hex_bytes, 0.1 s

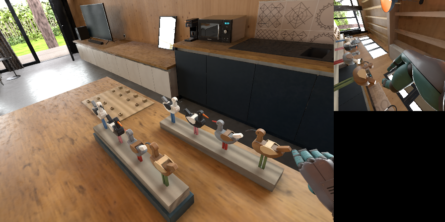R 305 406 330, 23 37 90, -43 -79 43, 10, tips 15 27 122, 15 68 123, 7 36 86, -8 32 78, -18 32 70. Base. Camera 1541, -6 54 84, 99 11 0

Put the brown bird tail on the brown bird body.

7EE824766800800800E2B800800800800800800800800800800800800800800800800800800
